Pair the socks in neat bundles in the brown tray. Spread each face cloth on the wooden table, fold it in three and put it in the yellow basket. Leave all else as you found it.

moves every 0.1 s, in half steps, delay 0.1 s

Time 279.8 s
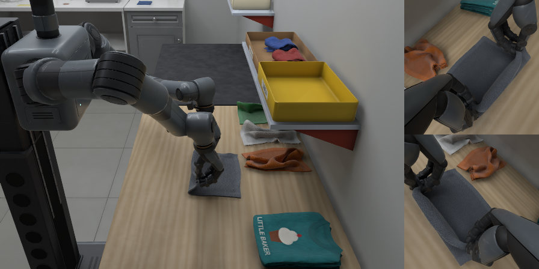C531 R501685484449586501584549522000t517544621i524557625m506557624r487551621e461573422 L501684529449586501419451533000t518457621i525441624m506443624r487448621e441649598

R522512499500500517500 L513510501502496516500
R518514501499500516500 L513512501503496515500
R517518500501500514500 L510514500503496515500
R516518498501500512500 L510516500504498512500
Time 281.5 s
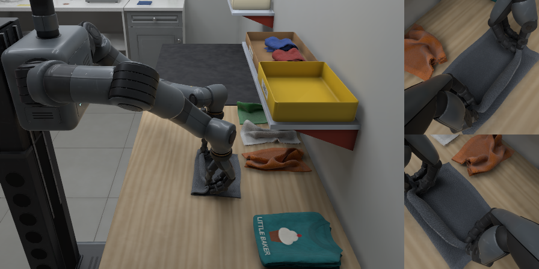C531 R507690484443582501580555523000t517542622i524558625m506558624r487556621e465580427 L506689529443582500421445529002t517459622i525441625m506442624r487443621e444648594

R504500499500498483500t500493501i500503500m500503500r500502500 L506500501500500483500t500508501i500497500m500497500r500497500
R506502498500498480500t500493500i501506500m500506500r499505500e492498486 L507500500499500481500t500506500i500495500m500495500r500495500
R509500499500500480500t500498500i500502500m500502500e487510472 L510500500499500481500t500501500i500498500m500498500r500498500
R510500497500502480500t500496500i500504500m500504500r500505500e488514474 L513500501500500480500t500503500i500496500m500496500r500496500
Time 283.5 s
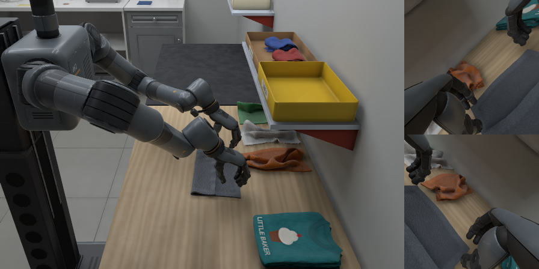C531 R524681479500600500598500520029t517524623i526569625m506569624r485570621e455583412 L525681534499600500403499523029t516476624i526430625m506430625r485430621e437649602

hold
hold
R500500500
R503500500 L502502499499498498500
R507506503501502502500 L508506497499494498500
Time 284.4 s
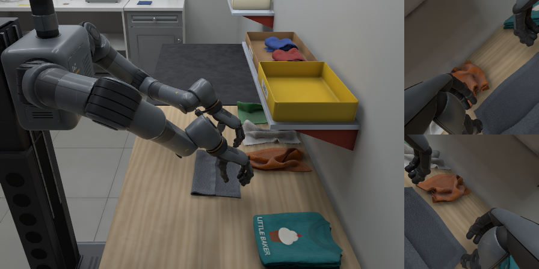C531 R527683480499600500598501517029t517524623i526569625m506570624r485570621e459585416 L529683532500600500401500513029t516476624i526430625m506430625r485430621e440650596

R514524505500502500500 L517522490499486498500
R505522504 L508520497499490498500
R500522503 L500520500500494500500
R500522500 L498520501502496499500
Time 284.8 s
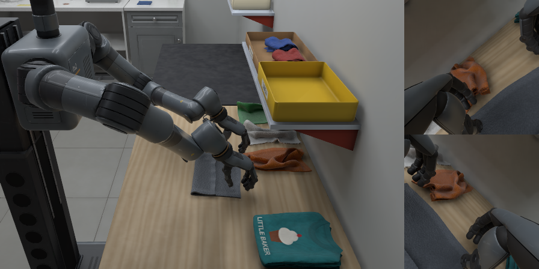C531 R530688481498600500599502516029t517524623i526569625m506570624r485570621e460588417 L533687530500600499400500504029t516476624i526430625m506430625r485430621e441651593

R500522500 L500520500502496499500
R500516500 L500516500
R500510500 L500510500
hold
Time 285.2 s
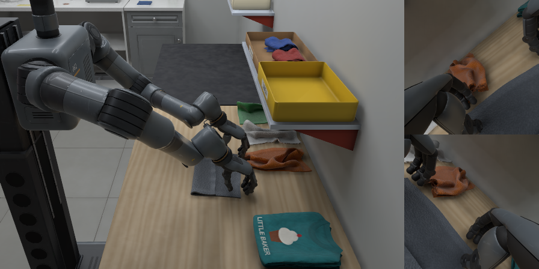C531 R530692481498600500599502516029t517524623i526569625m506570624r485570621e461591418 L533691530501600500400501501029t516476624i526430625m506430625r485430621e441652591

hold
hold
R500500500 L500502500
R500502500 L500504500
R500506500 L500506500
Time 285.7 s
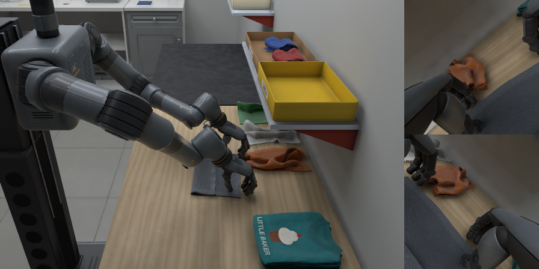C531 R530692481498600500599502516029t517524623i526569625m506570624r485570621e461592418 L533692530501600500400501501029t516476624i526430625m506430625r485430621e440652591

R500506500 L500506500
R500506500 L500506500
R500506500 L498506501
R500508500 L498506501
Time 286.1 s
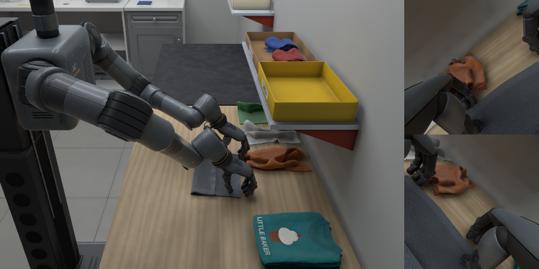C531 R530694482498600500599502516029t517524623i526569625m506570624r485570621e461593418 L533693530501600500400501501030t516476624i526430625m506430625r485430621e440652591

R500508500 L500508500
R500508500 Lt501501500
R500508500
hold
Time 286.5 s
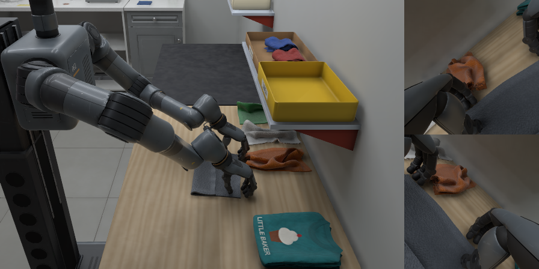C531 R530694482498600500599502516029t516524623i526569625m506570624r485570621e461594419 L533693530501600500400501501029t516476623i526430625m506430625r485430621e440652591

R499508498
hold
Rt501499501 Lt501501501
hold
Rt502499501 L500508500
hold
Lt502501500
R500508500499500506500 L500508500499500506500
R500508500499500508500 L501508502499500508500t502502500
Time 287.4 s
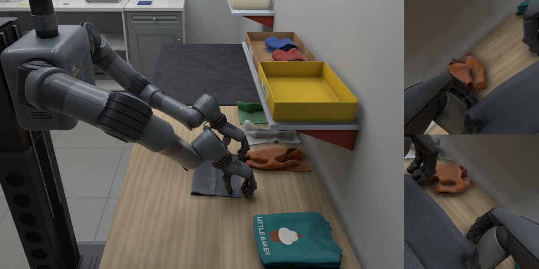C531 R530694482498600500599502516028t517525624i526569625m506570624r485570621e461594418 L533693530501600500400501501029t516475624i526430625m506430625r485430621e440652591

Rt501498500 L503508500
Ri500501500
Rt501498500
hold
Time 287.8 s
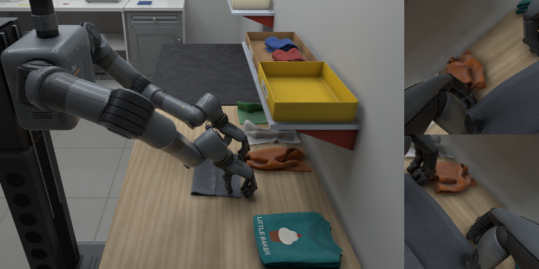C531 R530695482495600499599505516029t517524623i526569624m506570624r485570621e462592420 L533693530497600499400497501029t517476623i526431625m506430625r485430621e441651590

R500508500t501498501
hold
Rt501498501 Lt500502501
hold
Ri500502500 L500508500501500502500
R500508500499500506500 L500508500502500506500
R500508500499500508500i500501501 L500508500501500509500
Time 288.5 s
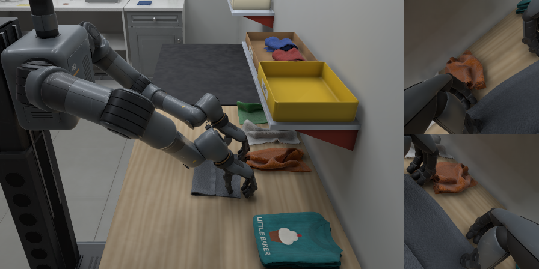C531 R530695482493600499598507516029t517524624i526570624m506570624r485570621e463592421 L533693530496600500400496501030t517476624i526430625m506430625r485430621e442651590

Ri500501501
R497508500500500503500 Lt500501500
Rt500499499
Rt499499499
hold
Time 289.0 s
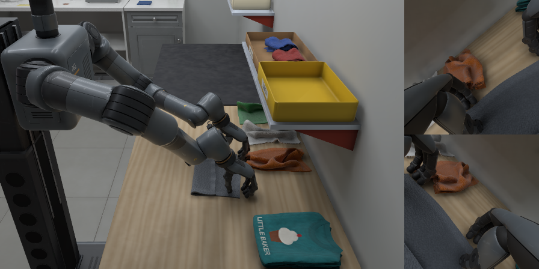C531 R530694482492600499598508516031t518522624i526569625m506570624r485570621e463591421 L533693530494600500400494501031t517477624i526430624m506430625r485430621e442651590

Rt499501499
Rt499501500 Lt500500499
Rt500502500
Lt500499500
R497508500500500500500 L500510500500500500500
R497508500499500496500 L498510501499500496500t500496500i500502500m500501500r500505500
R497508500499500496500 L498508501501500494500t500490498i500505499m500503499r501506500
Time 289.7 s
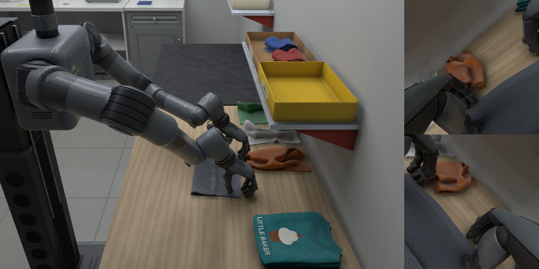C531 R530694482493600499598507516029t517524623i526570625m506570624r485570621e462592420 L533693530495600500400495501030t517477624i526431624m506430624r485430621e442651590

L498508501t501488497i500506499m500504499
R500508500 Lt501492498i500504499r500503500
Ri500501500 Lt500499500i500501500m500501500r500502500
Rt500499501 Lt500502501i500499501
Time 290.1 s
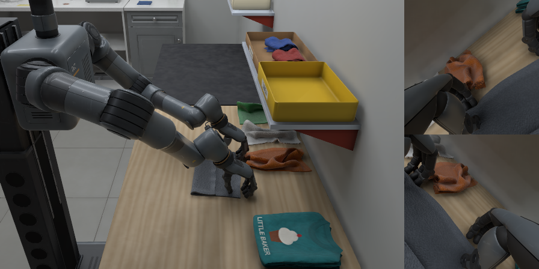C531 R530694482495600499599505516029t517524623i526570625m506570624r485570621e462592420 L532693530497600500400497501017t517468622i525436623m506434624r486437621e441652590

Lt500503501i500498501
Lr500502500
hold
Rt500501500i500501500r500499500 Lt499504501
Rt500504499i500498500r500495500 L500508500r500499500
R497508500t501511498i500494499m500498500r501494500 L498508501m500499501r500495500
R494508499t502522493i499488497m500495498 L496508501t500501501i500500501r500498500
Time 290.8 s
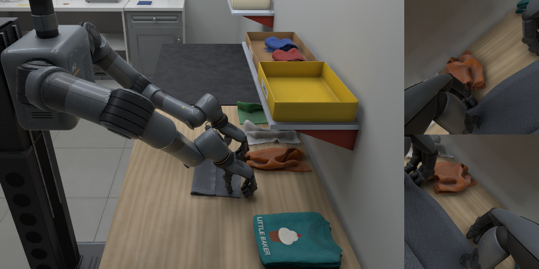C531 R530694482494600499599506516028t517526624i526569625m506570624r486567621e462592420 L533693530497600500400497501018t517469622i525435624m506434624r486438621e441652590

R493508497t504532487i499482494m500491497 L496508501t500495500i500503500m500501500r500501500
R496506498500500500500t504531486i499482494m500490497r500498500 L496510501t502484495i499510497m500505498
R497504500t503520490m500492498r500498500 L494510502t503473490i499517494m500510497r500503500
R497504500t502513494i499487496m500493499r500497500 L494508502t504472488i499517494m500510497r500503500
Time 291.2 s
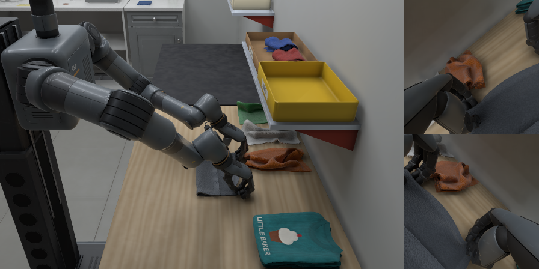C531 R529695481494600499599506516000t518550616i525558622m506562622r486563621e462593419 L532693530497600500400497501007t517461621i525441623m506436623r486438621e440652591

R496506498r500496500 L497504502t503479490
R494506499t502513494i499486495m500492498r500496500 L497506502t504476488i499516494m500507498r500503500
R493508497t502511495r500496500 L497508502t503477489r500503500
R493508497t502512495r500497500 L494508502t504475487i499518493m500508498r500503500
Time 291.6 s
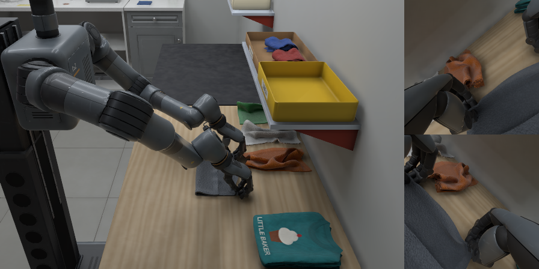C531 R528695481495600499599505516000t518551616i524557623m506561623r486560621e462593419 L531694530497600500400497501000t518458620i525441623m506440623r486441621e440652591

R493508497t502511495r500497500 L494508502m500508497r500503500
R493510497t503516492i499484494m500491497 L494508502t504474486i498520492m500509497
R493510497t503517490i499482492m500490496 L494508502r500502500
R492508499m500489496r500499500 Li498521492
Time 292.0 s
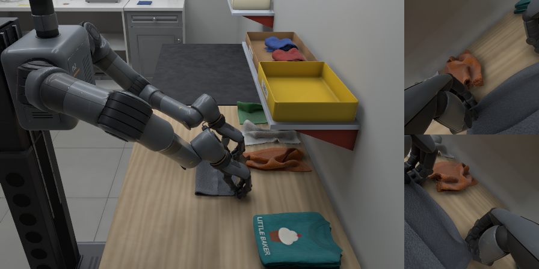C531 R528695481495600499599505516000t518552617i524557623m506561624r487556621e461593418 L530693530498600500400498501000t518457621i525441624m506442623r487444621e439653591

R492510499t504518490i498482492r500499500 L494510502t504473485m500509496
R493510497 Lt504472485i498521491r500501500
L497508502i498521491m500509496
R496508498i498481492m500488496r500499500 Lr500501500
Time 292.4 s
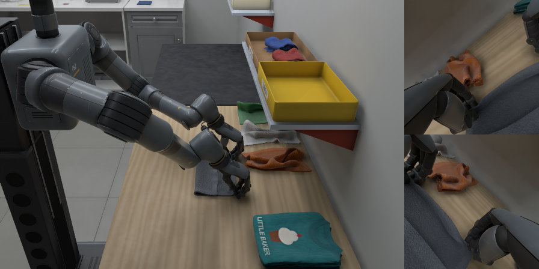C531 R527695481495600499599505516000t517552617i524557624m506561624r487555621e461593418 L529693530498600500400498501000t517457621i525441624m506442623r487446621e439653592

Rm500488495 Li498522491m500510496
R496510498t504518489
Rt504519489i498480491m500488495r500499500 L497510502t504471484r500501500
Li498522490
hold
Rr500499500
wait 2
R493504497500500500500 L497504502500500500500
